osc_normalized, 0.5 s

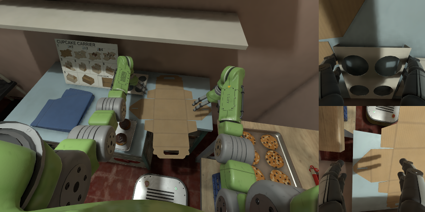R 548 -205 93, -2 14 -99, -14 98 14, 126, tips 18 -74 147, 18 74 147, -18 74 147, -18 -74 147. L 683 273 20, 13 0 -99, 2 100 0, 126, tips 18 80 142, 18 -82 141, -18 -81 142, -18 81 142. Base. Head 8 57. Camera 105 10 747, 54 8 -84, 14 -99 0

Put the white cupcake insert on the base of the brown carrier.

[0.000, 0.000, 0.000, 0.000, 0.000, 0.000, -1.00, 0.000, 0.000, 0.000, 0.000, 0.000, 0.000, 0.000, 0.000, 0.000, 0.000, 0.000, 0.000, -0.145, -0.306, 0.162, -0.001, -0.002, -0.386, -1.00, 0.000, 0.000, 0.000, 0.000, 0.000, 0.000, 0.000, 0.000, 0.000, 0.000, 0.000, 0.000, 0.000, 0.000, 0.000, 0.000, 0.000]
